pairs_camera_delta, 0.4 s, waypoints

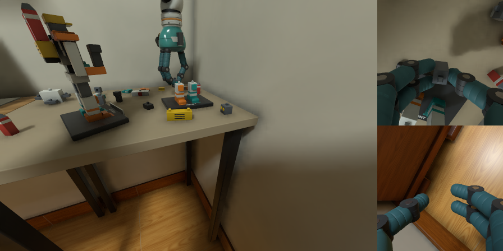R 252 707 54, 4 99 -16, -77 13 63, 25, tips 0 -22 145, 12 21 147, -12 21 147. L -47 -158 439, 1 87 49, 73 -34 59, 12, tips 0 16 145, 12 -14 146, -12 -13 146. Base. Head -3 29. Camera 918, 0 -87 -49

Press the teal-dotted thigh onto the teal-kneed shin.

R: position x=+0 y=+0 z=+0 grip=+1 thumb thumb_x=+0 thumb_y=+1 thumb_z=+0 index index_x=+0 index_y=+0 index_z=+0 middle middle_x=+0 middle_y=+0 middle_z=+0 | L: position x=+44 y=-8 z=-63 rotation rx=+0.2 ry=+12.9 rz=+7.3 grip=-12 thumb thumb_x=+0 thumb_y=-8 thumb_z=-3 index index_x=+0 index_y=+6 index_z=-2 middle middle_x=+0 middle_y=+6 middle_z=-2 | base forward=+0 left=+0 turn_left=+0.0
